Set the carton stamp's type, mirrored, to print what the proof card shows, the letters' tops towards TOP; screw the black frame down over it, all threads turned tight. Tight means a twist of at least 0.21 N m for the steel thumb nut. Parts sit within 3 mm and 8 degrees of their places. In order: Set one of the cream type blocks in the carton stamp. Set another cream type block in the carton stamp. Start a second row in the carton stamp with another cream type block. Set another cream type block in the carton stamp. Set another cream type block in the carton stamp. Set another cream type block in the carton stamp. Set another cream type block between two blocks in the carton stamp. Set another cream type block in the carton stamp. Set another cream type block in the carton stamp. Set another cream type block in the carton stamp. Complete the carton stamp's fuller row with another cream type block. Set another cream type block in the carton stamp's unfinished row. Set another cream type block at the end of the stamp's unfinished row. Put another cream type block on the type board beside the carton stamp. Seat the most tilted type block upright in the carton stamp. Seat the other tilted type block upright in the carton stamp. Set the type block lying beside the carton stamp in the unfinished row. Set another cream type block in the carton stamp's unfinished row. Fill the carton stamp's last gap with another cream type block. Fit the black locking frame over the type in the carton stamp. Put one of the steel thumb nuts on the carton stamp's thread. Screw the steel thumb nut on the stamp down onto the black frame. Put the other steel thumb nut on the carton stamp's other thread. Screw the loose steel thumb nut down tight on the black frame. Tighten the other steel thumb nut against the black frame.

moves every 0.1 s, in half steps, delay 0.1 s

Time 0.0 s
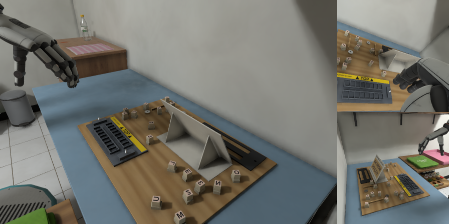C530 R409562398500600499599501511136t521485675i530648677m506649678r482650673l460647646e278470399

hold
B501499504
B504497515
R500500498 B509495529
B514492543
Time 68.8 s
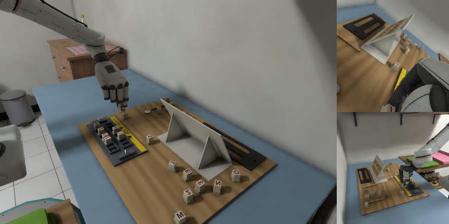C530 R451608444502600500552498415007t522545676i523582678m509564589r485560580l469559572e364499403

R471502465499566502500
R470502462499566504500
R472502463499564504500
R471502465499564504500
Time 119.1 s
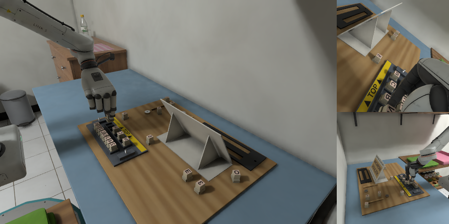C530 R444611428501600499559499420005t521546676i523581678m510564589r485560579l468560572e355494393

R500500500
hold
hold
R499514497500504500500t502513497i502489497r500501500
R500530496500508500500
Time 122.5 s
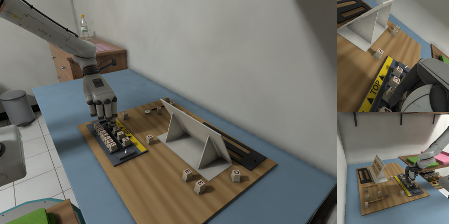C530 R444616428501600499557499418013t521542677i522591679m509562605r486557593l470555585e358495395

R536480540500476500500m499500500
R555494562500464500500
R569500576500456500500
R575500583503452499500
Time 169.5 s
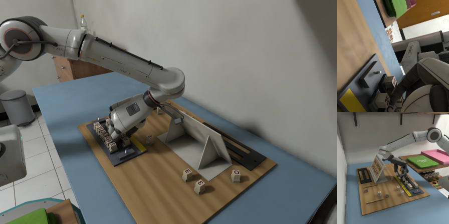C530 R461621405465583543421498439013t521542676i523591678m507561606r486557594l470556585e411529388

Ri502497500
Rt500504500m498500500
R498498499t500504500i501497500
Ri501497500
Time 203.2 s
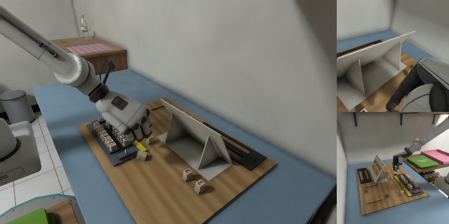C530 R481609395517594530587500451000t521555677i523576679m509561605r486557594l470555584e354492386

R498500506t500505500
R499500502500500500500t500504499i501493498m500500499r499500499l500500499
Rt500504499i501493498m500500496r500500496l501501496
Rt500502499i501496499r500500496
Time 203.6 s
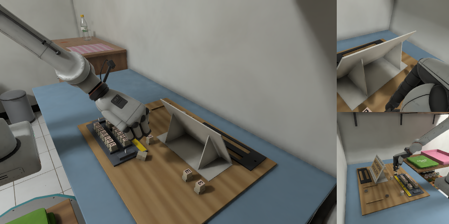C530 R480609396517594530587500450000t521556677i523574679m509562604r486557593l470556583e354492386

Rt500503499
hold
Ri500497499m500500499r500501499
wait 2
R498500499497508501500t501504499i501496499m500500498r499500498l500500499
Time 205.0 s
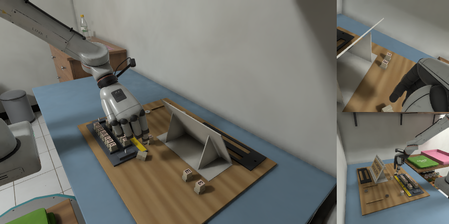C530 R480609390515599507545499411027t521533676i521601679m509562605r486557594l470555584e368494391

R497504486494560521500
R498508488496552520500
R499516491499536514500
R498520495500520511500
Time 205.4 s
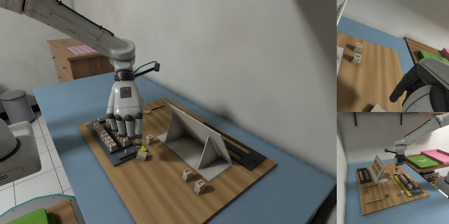C530 R479610387504600499506499400026t521533677i522600678m509562605r486557594l470556585e383499396

R496510499500508504500
hold
hold
R498500499
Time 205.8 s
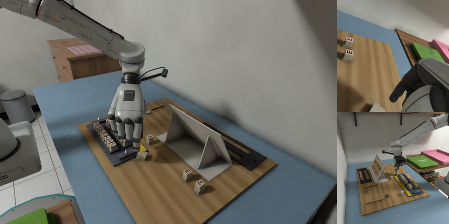C530 R479612387501600499499499400026t521533677i522600678m509562605r486557594l470556585e386500396

hold
hold
hold
R499500497
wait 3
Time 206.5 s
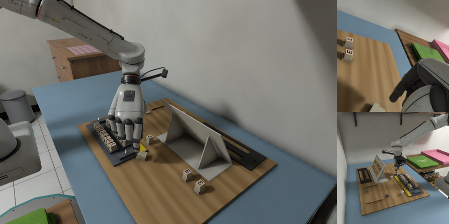C530 R479612386501600499500499400026t521533677i522600678m509562605r486557594l470556585e386500396

R496500499499502491500t500504500i499496500
R494504498500506478500t500503499i500496499
R491506496499508465500t501507499i501492498m500500497r500500497l501500498
R487508495498510456500t500499500i500499500m500501500r500499500l501500500
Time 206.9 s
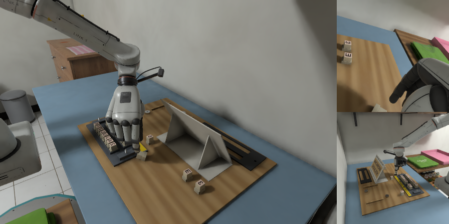C530 R479613386516599498496499400020t521537676i522595678m509561605r486558593l470556584e381498395

R486510497499510454500t500503500i500496500m500500499r500500499l500500499
R488512497497508458500t500506499i500493499m500500497r500501497l500501497
R493514497497508469500t500500501i500501500m500500501r500500501l500500501
R494514498497506480500t500498501
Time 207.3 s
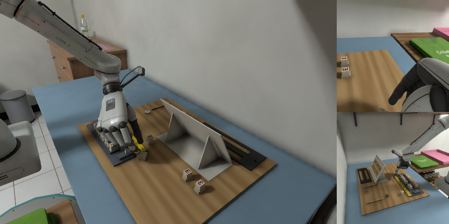C530 R479616385545589495490499401013t522541676i522590677m509562602r486558591l470556582e374496395

R496508499i499505501l500500502
Rt500499500l500500501
Rm500500501
hold
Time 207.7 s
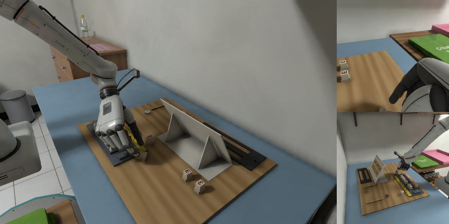C530 R478617385548587494489499401020t521538677i521596678m509562605r486557594l469556585e374496396

R501502498t500504500i500497500
R501514498t500505500i500495500
R501524498t500505500i500495500
R499528497t500504500i500495500
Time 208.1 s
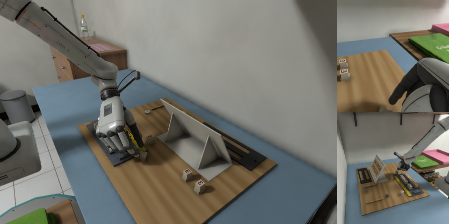C530 R479620385548588494489499401013t522542677i522592678m509562606r486557594l469555585e377497396

R498522499t500504500i500495500
R498516499t500504500i501495500
R500508500t500504500i501495500
R499508497500500500500t499504500i500494500
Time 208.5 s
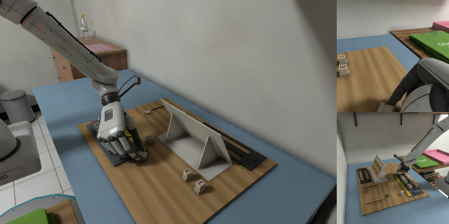C530 R479623385548587494489500401007t522546677i522587679m509562606r486557594l469555585e378497397

Rt499501500i500496499
Rt500507498i501491497m500500497r500501497l501500498
Rt500512496i502487495m500499495r500500496l501501496
R501502498t500515495i502486495r500500496
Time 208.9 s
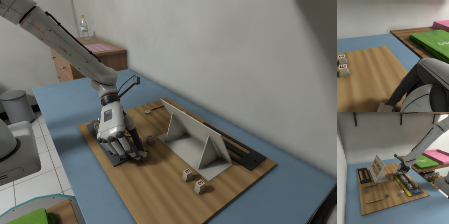C530 R479623385549587495489500401005t523546677i522584678m509562603r486557591l470556583e378497397

R501494498t500516495i502486495m500500495r500500496l501501496
R499476497499502502500i502486496m500500495r500500496l501501496
R500458496500502506500t500511497i501490497r500500496
R498454488502508518500t500507499i501494499m500500496r499501496l500501497
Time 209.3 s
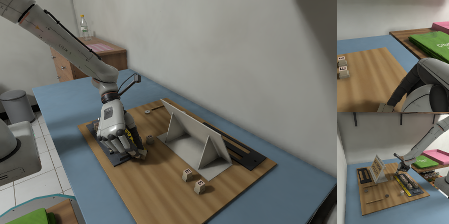C530 R479618384546588494488499401004t522547676i522584678m509562597r486557586l470557578e376496396

R499458480505514532500t500507498i501493498m500500496r499501496l500501497
R499474476508518540500t501509498i502491498m500500496r499501496l500501497
R498490473509520542500t501511497i502489497m500500496r500501496l500501497
R498500471511520543500t501512497i502488496m500501496l500501497
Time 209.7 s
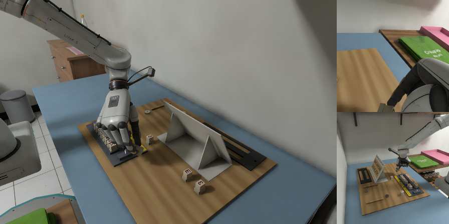C530 R477613379520598494475499403005t522547676i523584679m509562593r486558582l469559574e382498395

R498500471514518542500t501514496i501486495r500502498
R496502471514518542500t502515496i502485495m500502498
R495502468516520541500r499502499
R495502468517520539500r499502499
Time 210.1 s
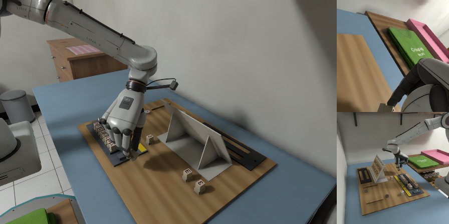C530 R474613374488599504461499408005t522547677i522584678m510564590r486560580l469559572e397506392

R495502468519518540500
R495504468521518540500
R494506465521520538500
R493510469522518537500
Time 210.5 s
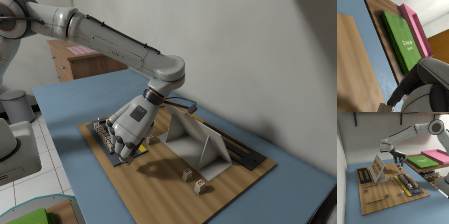C530 R472613368462590522448499415006t522547677i523584678m510564589r485561579l469559572e413519385

R492514471522516532500
R493524480515512523500
R494532487508506512500
R495526496504502506500
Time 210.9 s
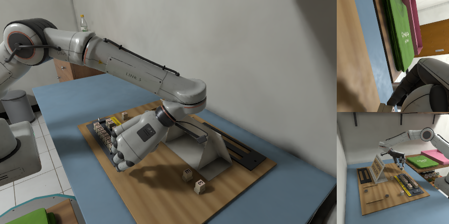C530 R471618364449578537440499420006t522547677i523584678m510564589r485561579l469559572e422531379

hold
Rt501512497i501490497m500500499
Rt501507498i501494498
hold
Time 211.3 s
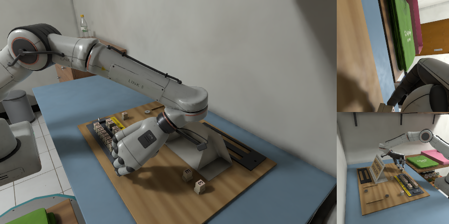C530 R470619364449577537440499420006t522547677i522585678m510564589r485561579l469559572e423532378

Rm500500501
Rr500500501l500500501
R497496501
hold
hold
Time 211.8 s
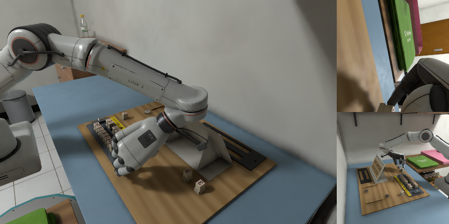C530 R470619364449577537440499420006t522547676i523585678m510564590r486561580l468559573e423532379

hold
R497506501
R497514501
R498514499
R498510499
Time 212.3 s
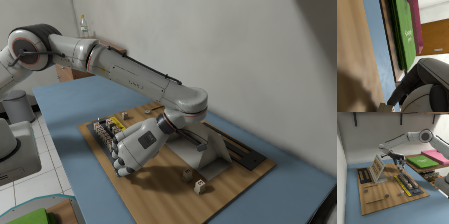C530 R470621364449577537440499420006t522547676i523585678m510564590r486561580l468559573e424533378

R497506501
R497502501
R498500499
hold
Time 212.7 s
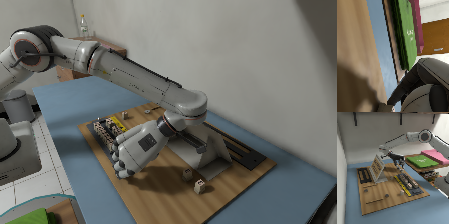C530 R471622364449577537440499420006t522547676i523585678m510564590r486561580l468559573e424533378

hold
Rt501508498
Rt501506498
Rt500502500i500498500
Rt500499500i500501500
Rt500499500i500501500
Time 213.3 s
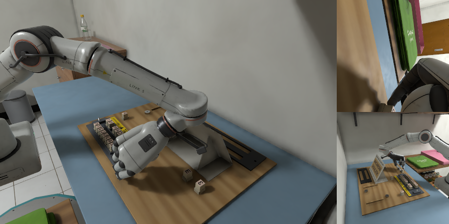C530 R471622364449577537440499420007t522546677i522585679m510564590r486561580l468559573e424533378

Rt500498500i500502500
Rt500498500i500503500
R497498501t500494500i499506500m500499502r500499502l500499502
Rt500489500i499511500m500500503r500497505
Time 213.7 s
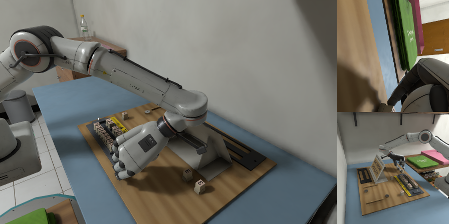C530 R471622364449577537440499420011t522544677i523588678m510564590r486561580l468559573e424533378

Ri499510500m499499505r500496506l501498504
Rm499498511r501496506l502496505
Rr500499507l502498507
Rm500502505r500501505
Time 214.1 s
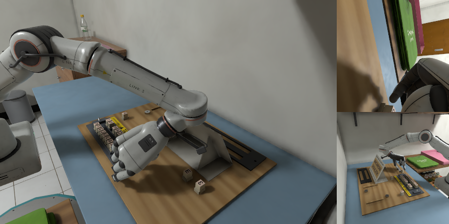C530 R471622364449577537440499420025t522534677i522599679m509562599r486556588l469556579e424533378

Rm500500503r500501505l500501504
Rm500500503l500500503
Rm500499504
hold
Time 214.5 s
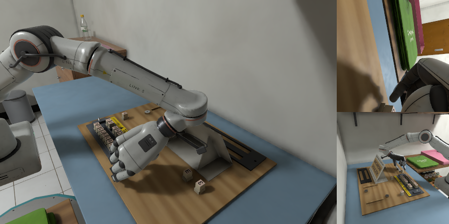C530 R471622364449577537440499420026t522533677i522600679m509562605r486557594l470556584e424533378

R497496501
R497482501
R497468501497500497500
R495468502489500485500
R490478505481498473500
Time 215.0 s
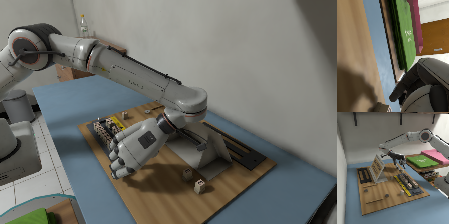C530 R471618364451579535440499420026t522533677i522600679m509562605r486557594l470556585e421528380

R486484508473498464500
R487488512469498458500
R487488512466498455500
R485490511466498455500
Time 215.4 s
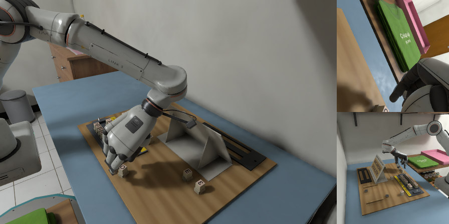C530 R470617365475595517442499419026t522533677i522600679m509562605r486557594l470556585e404511386

R488492508472498463500
R491494505480498475500
R497496501490500487500
R498498499
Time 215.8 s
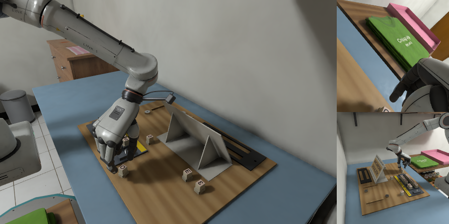C530 R469616366500600499443499418026t522533677i522600679m509562605r486557594l470556585e393503389

hold
hold
R498510499500502500500t500502500i500496500
R496524499t500505500i500493500
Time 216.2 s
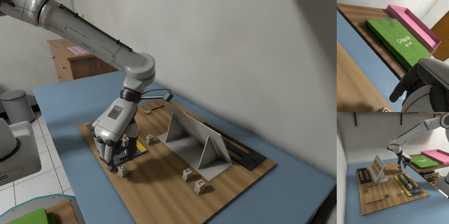C530 R469617365500600499442499418025t522534677i522599679m509562605r486557594l470556585e394504389

R496528499500502500500
R496522499t500505500i500493499
R498512499t499504500i500493499
Rt499504500i500494500
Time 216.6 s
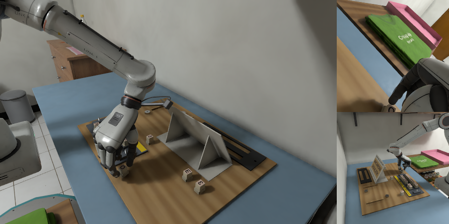C530 R469622365500600498441499419015t522540677i522590678m509562605r486557594l470556585e396505389

Rt499504500i500496500
Rt500504500i500495500
Rt500505500i500494500
Rt500505500
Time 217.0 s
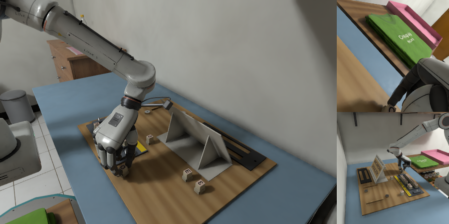C530 R469622365500600499441499419008t521544677i522585678m509562605r486557594l470556585e396505389

R498494499t500502499i500498499
R497486501t501506498i501494498m500500498r500501498l501500498
R497470503t501511497i502489496m500499495r500500496l501500496
R494454509t501513497i502488496r500500496
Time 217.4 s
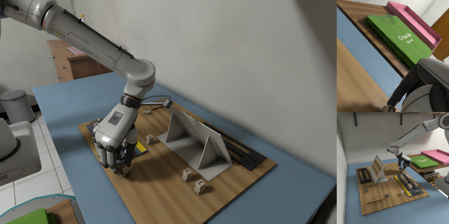C530 R468619365500600499441499419006t521545676i522583678m509562603r486557592l470556583e394504389

R488444532500506500500t501513497i502488496m500500495r500500496l501501496
R477446560500510500500m500500495r499500496l501501496
R468464586500512500500r499500496
R462486603500516500500m500500496r500501496l500501497
